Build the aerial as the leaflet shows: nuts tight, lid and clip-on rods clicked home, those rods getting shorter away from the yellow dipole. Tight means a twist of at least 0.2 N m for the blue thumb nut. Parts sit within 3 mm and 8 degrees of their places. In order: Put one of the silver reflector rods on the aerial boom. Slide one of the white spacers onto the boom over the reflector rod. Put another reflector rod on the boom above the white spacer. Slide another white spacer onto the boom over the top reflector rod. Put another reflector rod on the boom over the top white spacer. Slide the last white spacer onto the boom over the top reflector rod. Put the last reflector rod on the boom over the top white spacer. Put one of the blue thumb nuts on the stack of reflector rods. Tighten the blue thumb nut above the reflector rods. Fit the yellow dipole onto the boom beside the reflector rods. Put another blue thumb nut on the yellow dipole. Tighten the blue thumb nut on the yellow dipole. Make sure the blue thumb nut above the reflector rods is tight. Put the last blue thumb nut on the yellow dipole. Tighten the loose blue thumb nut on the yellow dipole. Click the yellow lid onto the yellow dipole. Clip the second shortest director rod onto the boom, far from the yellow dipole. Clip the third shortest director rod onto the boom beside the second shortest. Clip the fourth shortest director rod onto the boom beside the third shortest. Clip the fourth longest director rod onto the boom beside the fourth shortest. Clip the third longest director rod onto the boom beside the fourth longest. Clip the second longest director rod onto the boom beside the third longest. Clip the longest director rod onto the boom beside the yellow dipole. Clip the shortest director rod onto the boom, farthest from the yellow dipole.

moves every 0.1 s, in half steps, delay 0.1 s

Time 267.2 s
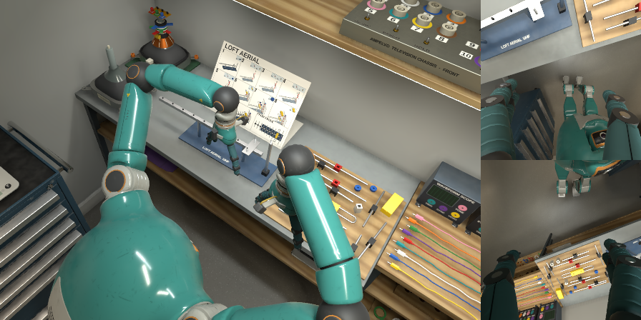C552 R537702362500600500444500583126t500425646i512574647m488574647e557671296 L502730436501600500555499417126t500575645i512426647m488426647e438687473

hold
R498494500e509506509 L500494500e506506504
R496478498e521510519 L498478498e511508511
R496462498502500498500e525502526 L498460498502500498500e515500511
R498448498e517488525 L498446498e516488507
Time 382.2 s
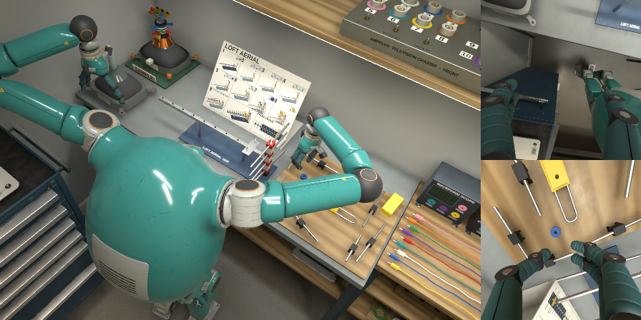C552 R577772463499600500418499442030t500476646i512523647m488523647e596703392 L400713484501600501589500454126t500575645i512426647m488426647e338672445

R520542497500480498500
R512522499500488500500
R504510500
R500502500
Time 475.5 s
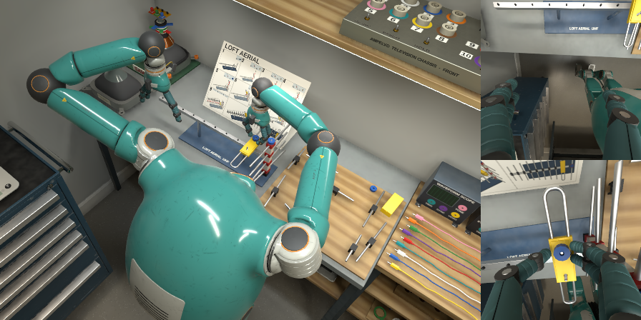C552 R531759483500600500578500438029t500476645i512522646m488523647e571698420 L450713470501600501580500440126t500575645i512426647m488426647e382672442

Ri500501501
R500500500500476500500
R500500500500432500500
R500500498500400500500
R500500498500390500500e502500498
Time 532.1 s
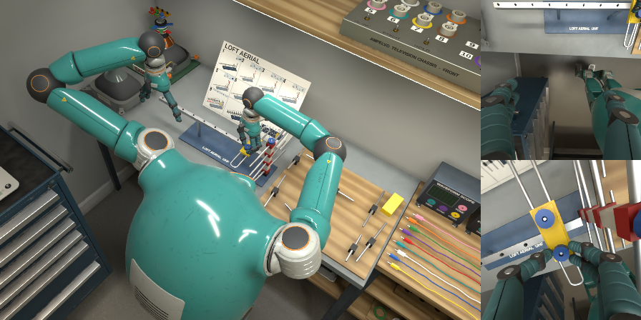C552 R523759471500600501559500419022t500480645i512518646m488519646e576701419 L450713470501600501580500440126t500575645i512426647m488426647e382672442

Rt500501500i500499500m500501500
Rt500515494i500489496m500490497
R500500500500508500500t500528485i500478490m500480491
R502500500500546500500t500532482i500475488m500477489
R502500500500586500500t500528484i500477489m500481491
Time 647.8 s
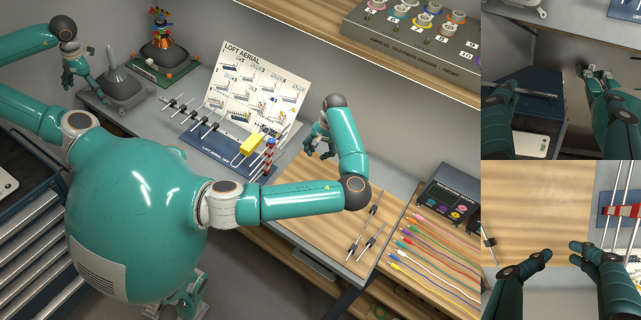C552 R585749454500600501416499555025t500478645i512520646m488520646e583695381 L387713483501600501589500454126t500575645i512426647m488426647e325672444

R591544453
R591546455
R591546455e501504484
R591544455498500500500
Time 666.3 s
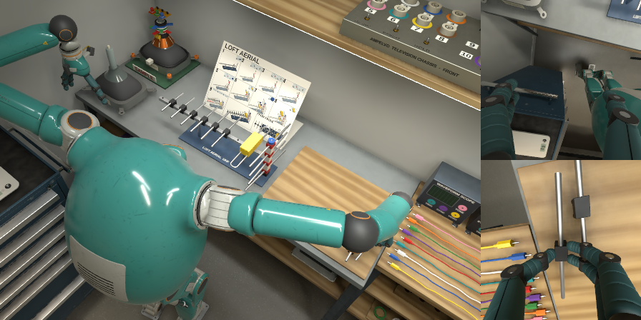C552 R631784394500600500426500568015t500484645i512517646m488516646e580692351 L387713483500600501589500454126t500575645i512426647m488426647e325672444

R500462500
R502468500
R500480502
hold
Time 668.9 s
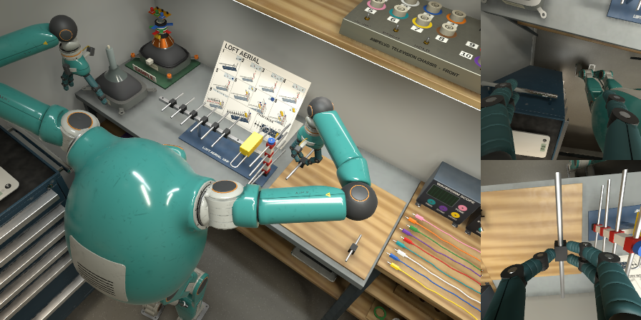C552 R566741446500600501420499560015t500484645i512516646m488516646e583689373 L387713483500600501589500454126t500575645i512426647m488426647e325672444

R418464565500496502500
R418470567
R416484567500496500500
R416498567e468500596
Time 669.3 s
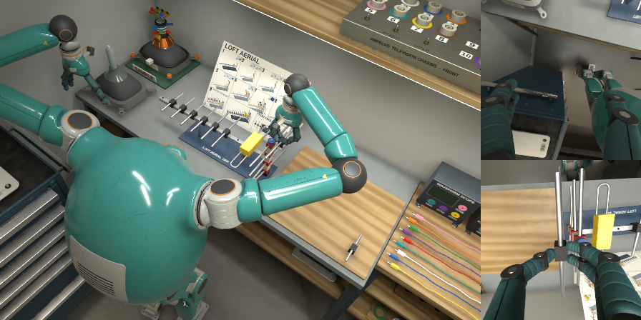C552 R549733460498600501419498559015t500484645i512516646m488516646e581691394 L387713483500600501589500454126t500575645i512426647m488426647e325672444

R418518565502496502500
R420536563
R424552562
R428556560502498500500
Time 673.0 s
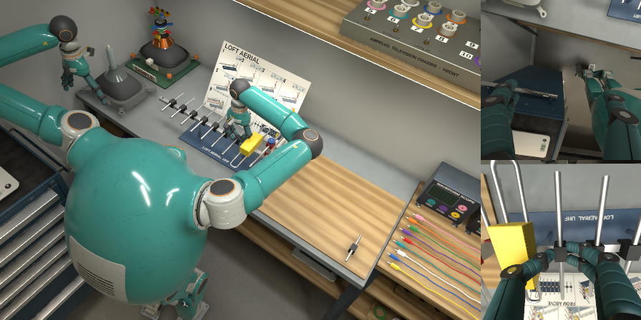C552 R514763485503600500416502554013t500485644i512515645m488515645e562707430 L387713483500600501589500454126t500575645i512426647m488426647e325672444

R500492500
hold
hold
hold
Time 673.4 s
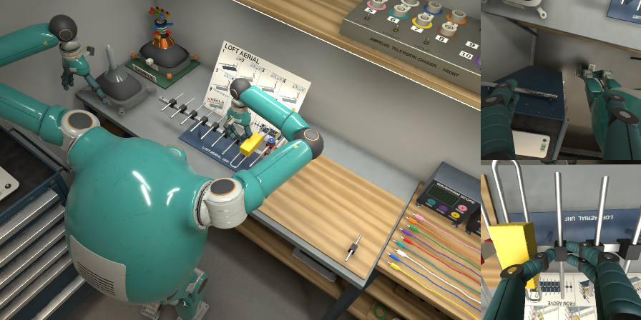C552 R514762485502600500416502554014t500485644i512515646m488515646e563706430 L387713483500600501589500454126t500575645i512426647m488426647e325672444

R500494500t500525487i500480491m500480491
Rt500509497i500493498m500493498
Rt500499500i500501500m500501500
Rt500498500i500502500m500502500
Rt500498499i500502499m500502499
hold
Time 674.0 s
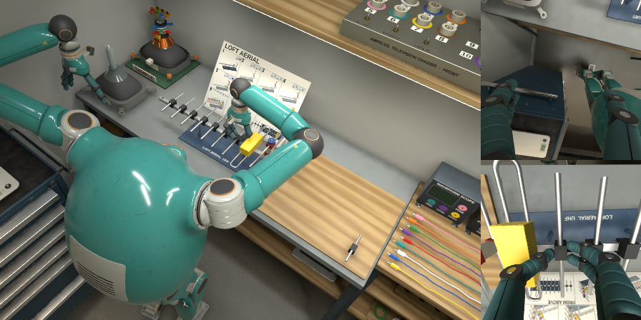C552 R514762485503600500416502554018t500482645i512517646m488517646e563706429 L387712483501600501589500454126t500575645i512426647m488426647e325672444

Ri500501500m500501500
hold
R500500500t500499501i500501501m500502501
R498488502t500498501i500501501
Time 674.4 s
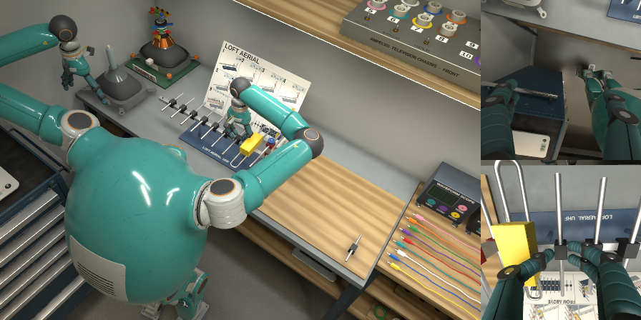C552 R515761485503600500416502554020t500481644i512519646m488518646e563706430 L387713483500600501589500454126t500575645i512426647m488426647e325672444

R496474502i500501500
R496462502i500501500m500501500
R496458502m500501500
R498464502t500499500
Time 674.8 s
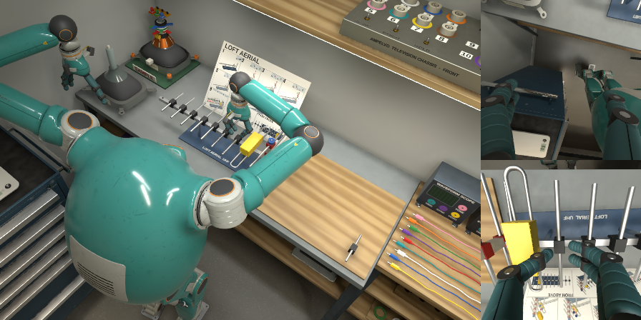C552 R514755485503600500416502554023t500480645i512520646m488519646e562703430 L387713483500600501589500454126t500575645i512426647m488426647e325672444

R500474500
hold
R500496500
hold
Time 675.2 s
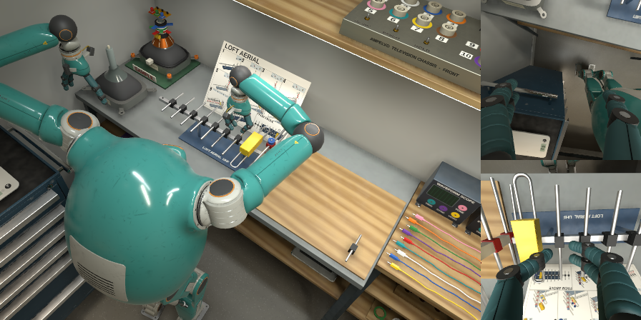C552 R514750486503600500416502554024t500479645i512520646m488520647e562700430 L387713483500600501589500454126t500575645i512426647m488426647e325672444

hold
R515486487
R532470470
R547454453
R558446441500502502500e546464435
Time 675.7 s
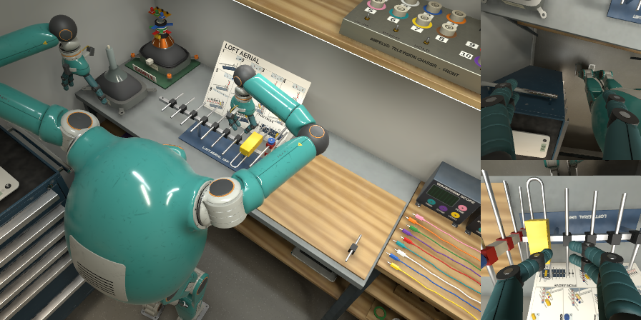C552 R518746481503600500416502554024t500479645i512520646m488520647e565699427 L387713483501600501589500454126t500575645i512426647m488426647e325672444

R566448436
R570458432
R574478428
R577492424
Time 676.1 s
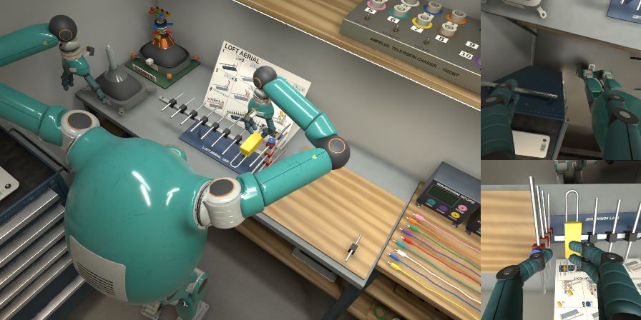C552 R533736467502600501416501555024t500479645i512520646m488520647e575692411 L387713483501600501589500454126t500575645i512426647m488426647e325672444

R579504425498502500500
R579510425
R577524426500502500500
R572534428
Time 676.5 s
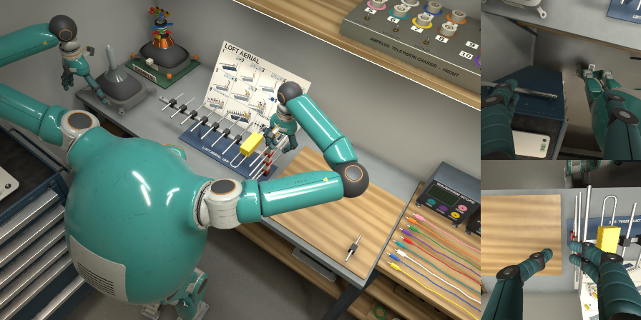C552 R550737450502600500417501556024t500479645i512520646m488520647e582691388 L387713483501600501589500454126t500575645i512426647m488426647e325672444

R572542428
R572544430
R572544430
R572544430500502500500
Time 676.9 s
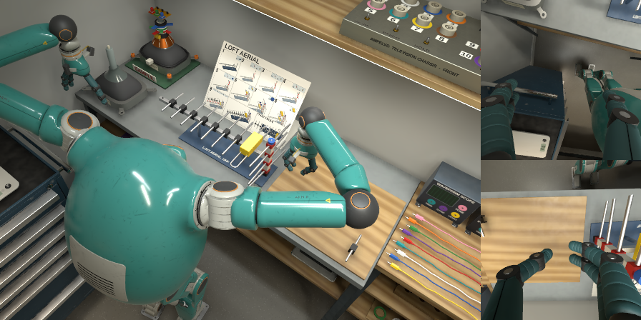C552 R565746435501600500417501556024t500479645i512520646m488520647e582688365 L387713483501600501589500454126t500575645i512426647m488426647e325672444

R572544428
R574544428
R574544430
R572544428
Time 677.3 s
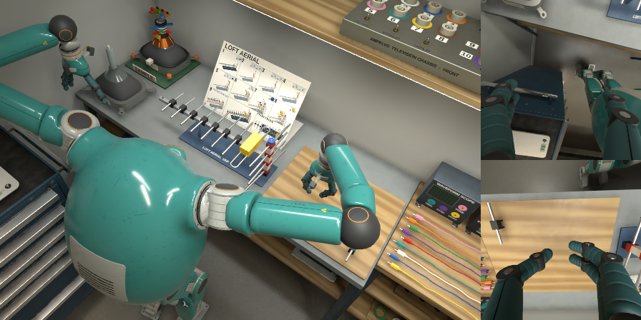C552 R581756419501600500418501557024t500479645i512520646m488520647e576681348 L387713483501600501589500454126t500575645i512426647m488426647e325672444

R572544428500502500500
R572544428
R572544428
R572544430498502500500
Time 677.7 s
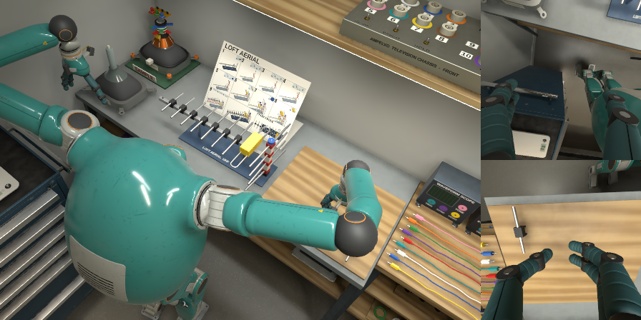C552 R597766404500600500418500557024t500479645i512520646m488520647e572676342 L387713483501600501589500454126t500575645i512426647m488426647e325672444

R566542434
R560536441500500500500
R547528453
R532520470
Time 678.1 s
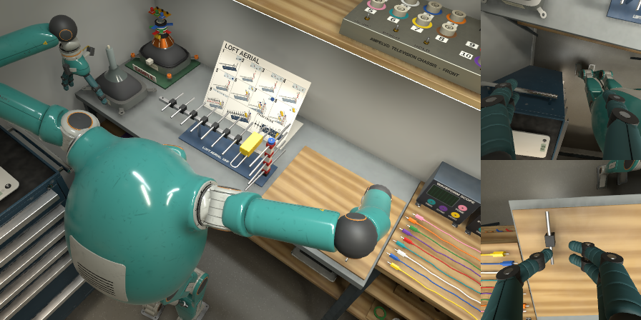C552 R611774390500600500419500558024t500479645i512520646m488520647e571676341 L387713483500600501589500454126t500575645i512426647m488426647e325672444

R515510485
R504502496
hold
R500500500
R500502500
R500514500
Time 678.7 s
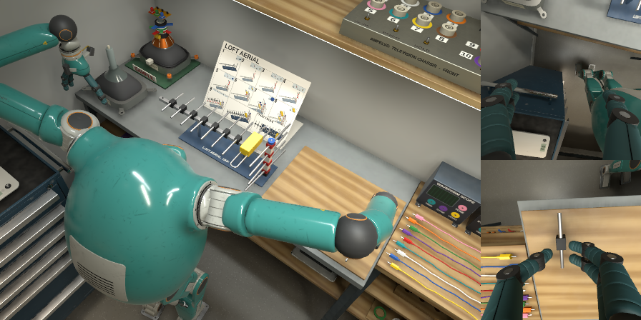C552 R614776387500600500418500558024t500479645i512520646m488520647e572677341 L387713483500600501589500454126t500575645i512426647m488426647e325672444

R500528502
R500534502
R500532502
R500528500
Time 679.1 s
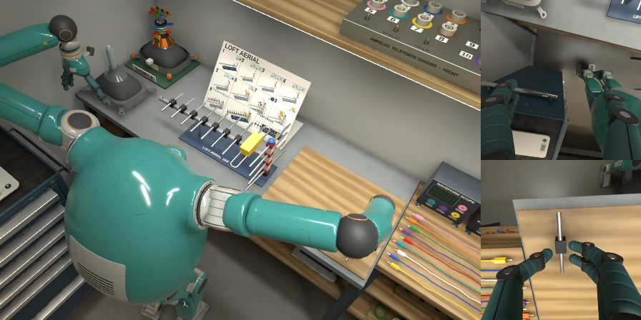C552 R614781387500600500419500558024t500479645i512520646m488520647e573679342 L387713483500600501589500454126t500575645i512426647m488426647e325672444

R498524500
R500514500
R500506500
hold
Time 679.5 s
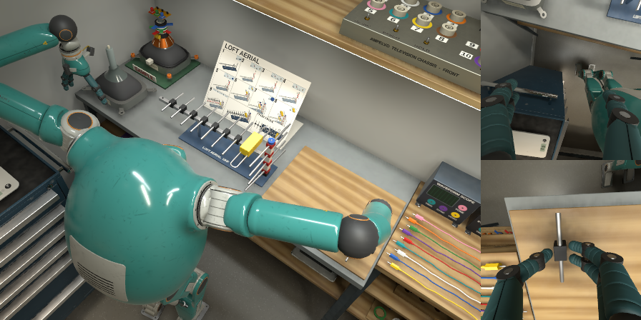C552 R614786387500600500418500558024t500479645i512520646m488520647e575682343 L387713483500600501589500454126t500575645i512426647m488426647e325672444

hold
Rt500503500i500496500m500496500
Rt500504500m500495500
Ri500496500
Rt500504500i500496500m500495500
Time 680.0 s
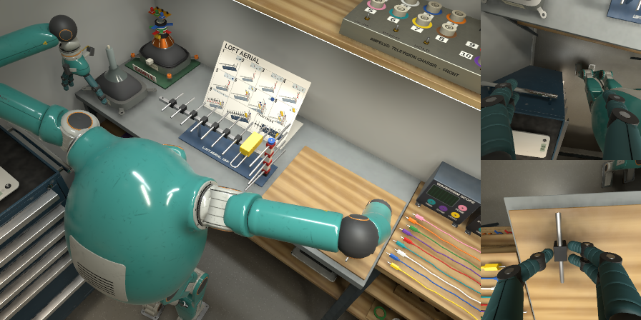C552 R614786387500600500418500558020t500481645i512518646m488518647e575682343 L387713483500600501589500454126t500575645i512426647m488426647e325672444

Rt500499500i500495500m500499500
Rt500504499i500497499m500497499
Rt500509496i500494497m500493497
Rt500514494i500492496m500491496
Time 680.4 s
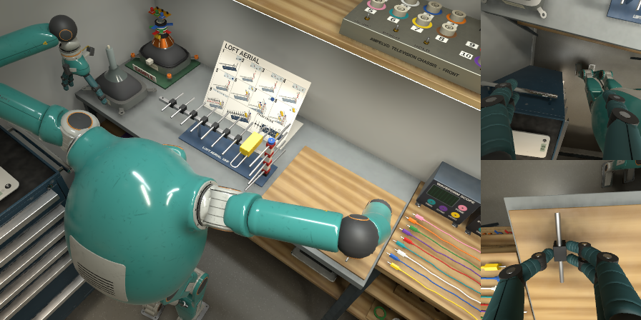C552 R614786387500600500419500558018t500481646i512515647m488516647e575682343 L387713483500600501589500454126t500575645i512426647m488426647e325672444

R500496500t500513495
R500480500m500491497
R500460502i500491497
R494448506
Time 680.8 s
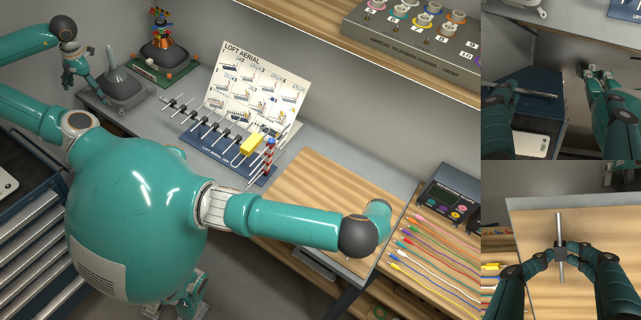C552 R614784387500600500419500558015t500483645i512515646m488515646e574681343 L387713483500600501589500454126t500575645i512426647m488426647e325672444

R485446515500502500500m500490497
R468450536e489488487
R449456555500504500500
R436456568500504502500
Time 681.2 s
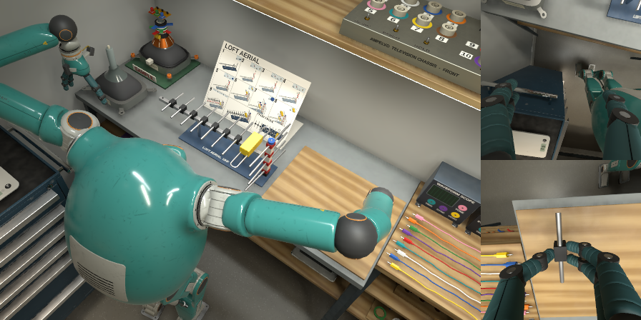C552 R610773391500600500419500559015t500483645i512515646m488515647e571676340 L387713483500600501589500454126t500575645i512426647m488426647e325672444

R432454572500506502500
R429454574
R429454574500504500500
R431454574500506500500
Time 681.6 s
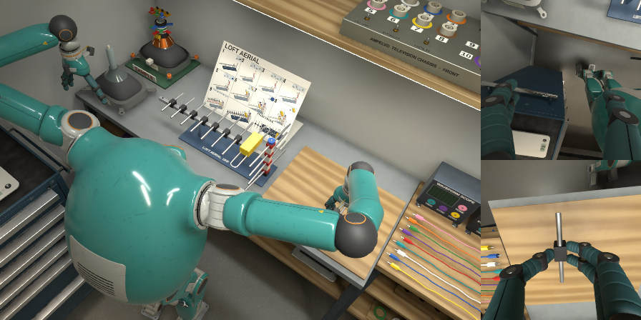C552 R595763406500600500421500562015t500483645i512515646m488515647e572677342 L387713483500600501589500454126t500575645i512426647m488426647e325672444

R429454576500506502500
R429454574500506502500
R427454574
R429454574500504500500
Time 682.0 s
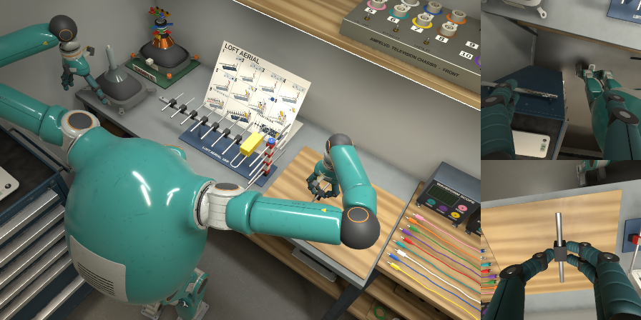C552 R580753422500600500424500565015t500483645i512515646m488515647e577681349 L387713483500600501589500454126t500575645i512426647m488426647e325672444

R429452576500506502500
R429454574500506502500e519522589
R429454574500506500500
R427454574502504500500
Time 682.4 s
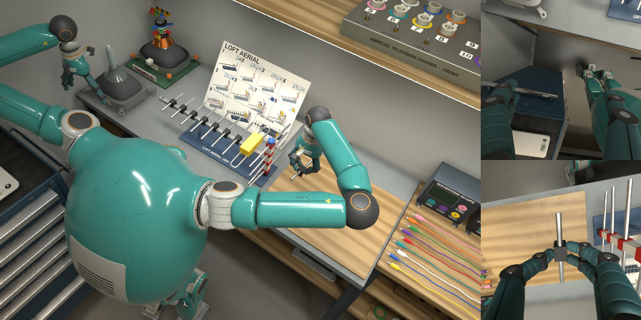C552 R565743438500600499426500568015t500483645i512515646m488515647e582688366 L387713483500600501589500454126t500575645i512426647m488426647e325672444

R427458574500504502500
R427464576500506502500
R427474578500506500500
R425488578500506500500
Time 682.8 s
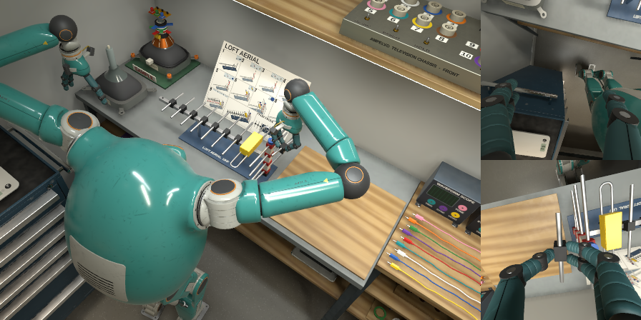C552 R549734455500600500429500570015t500483645i512515646m488515647e582690390 L387713483500600501589500454126t500575645i512426647m488426647e325672444

R423500580e464502602
R423510580502504500500
R423516580502506500500
R425524578500506500500
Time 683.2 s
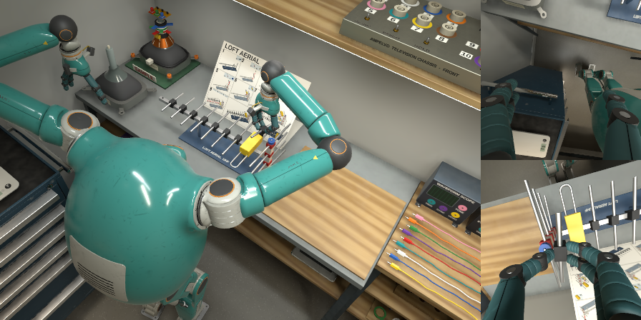C552 R533733472500600500432500573015t500483645i512515646m488515647e574691412 L387713483500600501589500454126t500575645i512426647m488426647e325672444

R425528578500506500500
R425528578502506500500
R425528578502504500500
R425530578502504500500
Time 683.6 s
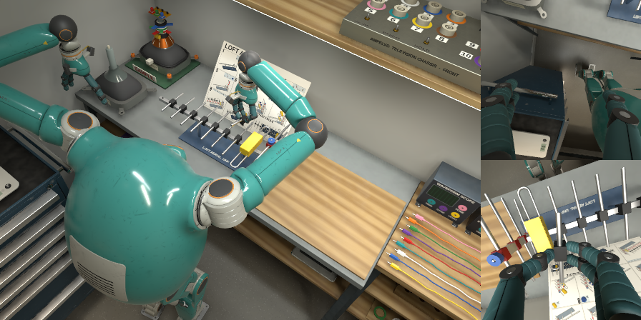C552 R517738489500600499435501576015t500483645i512515646m488515647e561694431 L387713483500600501589500454126t500575645i512426647m488426647e325672444

R425530578502506500500e416504563
R425528578502506500500
R425526578502504500500
R430528572502504500500
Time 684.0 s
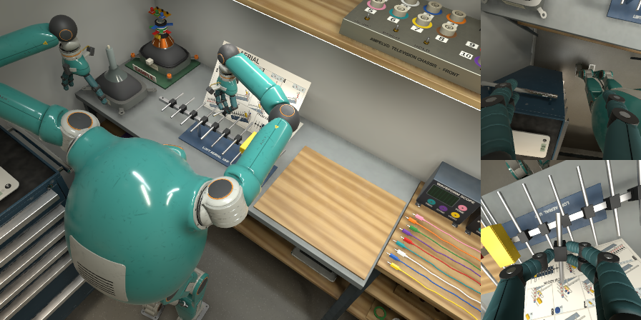C552 R500745506500600499438501579015t500483645i512515646m488515647e542696446 L387713483500600501589500454126t500575645i512426647m488426647e325672444

R438524566502504500500
R453518551502504500500
R468512536
R485506519
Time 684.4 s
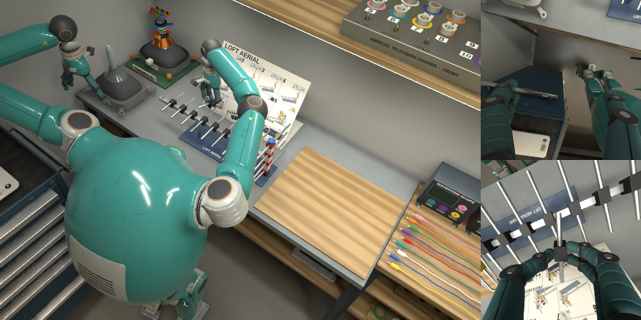C552 R487750520500600499441500580015t500483645i512515646m488515647e520698454 L387713483500600501589500454126t500575645i512426647m488426647e325672444

hold
R500500500
hold
R500500500 B500500501
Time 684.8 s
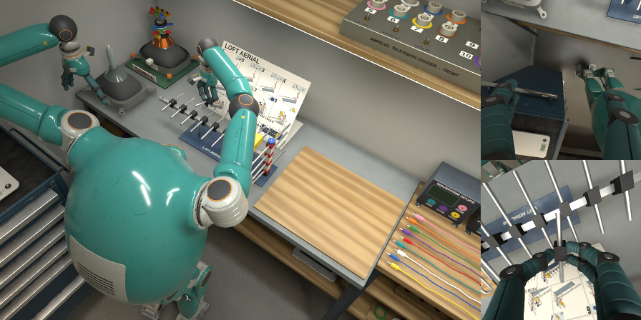C552 R485751523500600500441500581015t500483645i512515646m488515647e515698455 L387713483500600501589500454126t500575645i512426647m488426647e325672444

B502501509
B506504525
B510507541
B513509555
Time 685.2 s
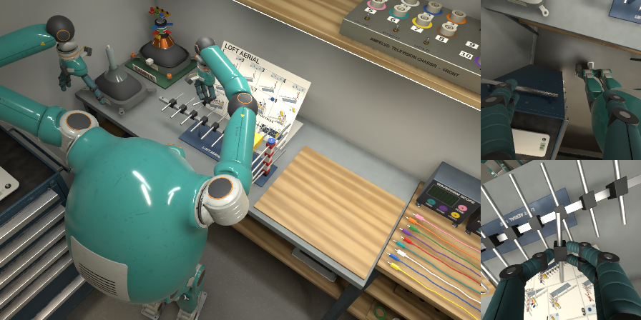C552 R480750525500600501438500579015t500483645i512515646m488515647e513698458 L384712482500600501590500457126t500575645i512426647m488426647e323672441

Rt500511496m500489496 B515510563
B515510567
B515510564
B513509557
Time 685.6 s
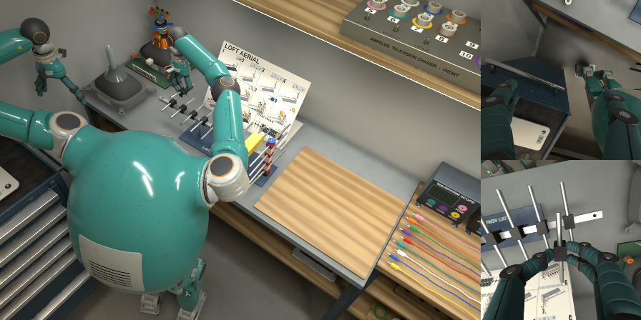C552 R454751537500600500425500566015t500483645i512515646m488515647e499698477 L367713477500600501597500474126t500575645i512426647m488426647e315672425

B511507546
B507505531
B503502514
hold
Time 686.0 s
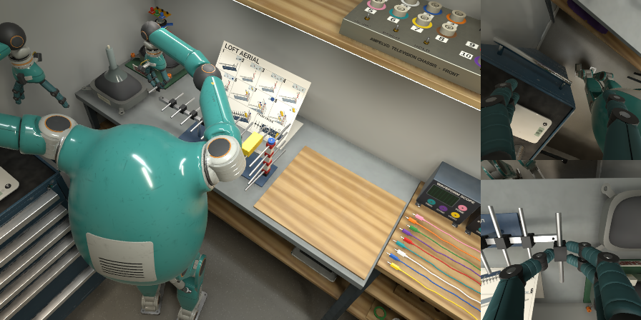C552 R432751542500600500416500555015t500483645i512515646m488515647e485698489 L355713471500600501599500488126t500575645i512426647m488426647e310672412

hold
hold
hold
hold
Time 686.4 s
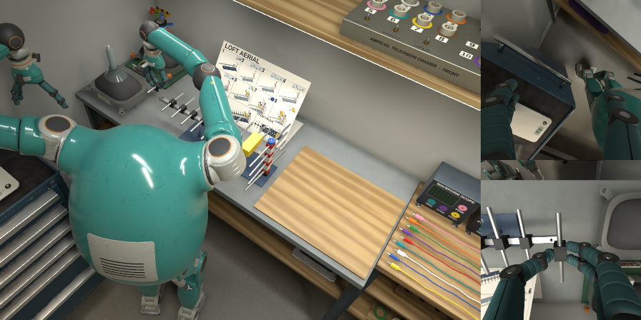C552 R432751542500600500416500554015t500483645i512515646m488515647e485698489 L355713470500600501599500489126t500575645i512426647m488426647e310672412

hold
hold
R508504498504502500500
R512508499506502502500
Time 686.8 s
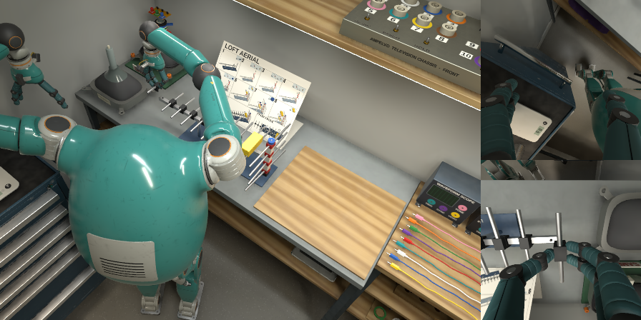C552 R432751542500600501416500554015t500483645i512515646m488515647e485698489 L355713470500600501599500489126t500575645i512426647m488426647e310672412

R510508499
hold
hold
hold
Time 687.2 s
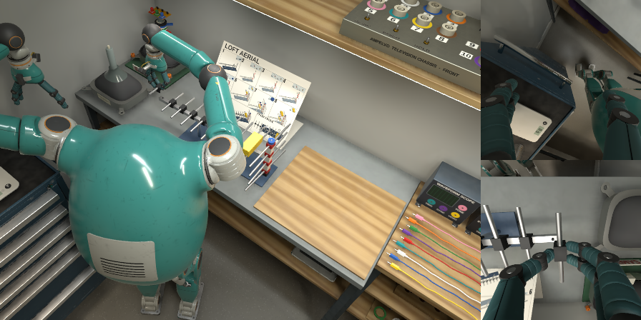C552 R434752542499600503417497555015t500483645i512515646m488515647e490699490 L355713470500600501599500489126t500575645i512426647m488426647e310672412

R506514492
R513528487500500498500
R515536487
R509532489
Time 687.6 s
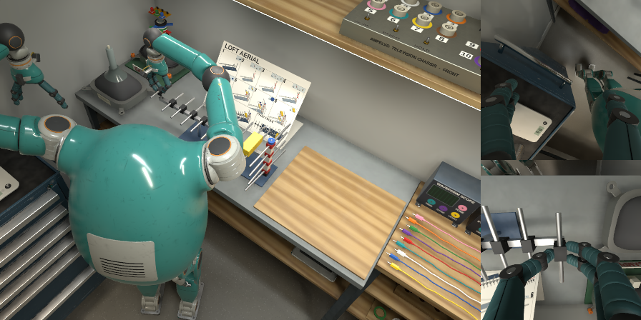C552 R436756540500600503417498555015t500483645i512515646m488515647e493701491 L355713470500600501599500489126t500575645i512426647m488426647e310672412

R504526494
R502520498
R500518500
R500518500
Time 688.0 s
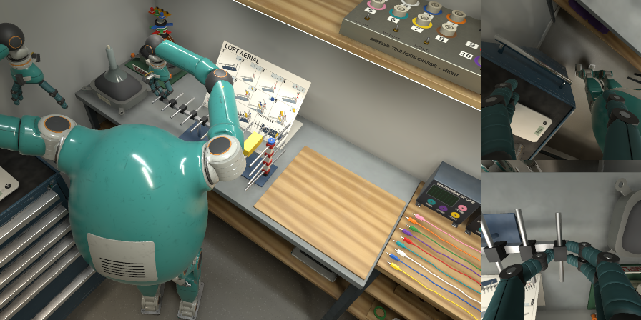C552 R437761539500600503417498555015t500483645i512515646m488515647e495705491 L355713470500600501599500489126t500575645i512426647m488426647e310672412

hold
R500508500
R500508500498500500500
hold
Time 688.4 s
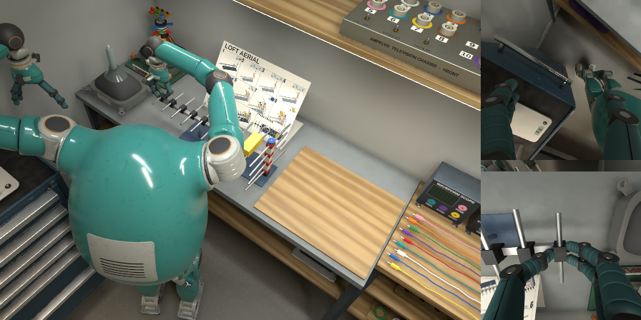C552 R436762539500600503417498555015t500483645i512515646m488515646e495706491 L355713470500600501599500489126t500575645i512426647m488426647e310672412

hold
Rt500515494i500489496m500487494
Rt500525488i500481492m500479490
R500514500t500532482i500475488m500473486
R500520500t500532481
R502526500
